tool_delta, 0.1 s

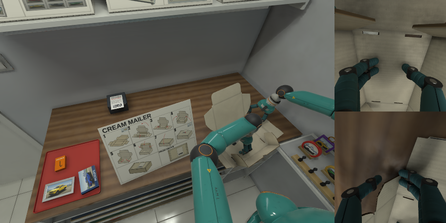R 545 741 597, -25 96 7, 64 22 -74, 36, tips 0 -27 145, 12 26 147, -12 27 147. L 391 745 396, 10 99 4, -50 2 87, 50, tips 0 34 146, 12 -33 147, -12 -33 146. Base. Camera 1605, 1 76 65, 100 -1 0

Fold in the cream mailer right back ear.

R498509497500500500501t500500500i500501500m500500500 L501500511498500500503t500500500i500494502m500501500 B500500500
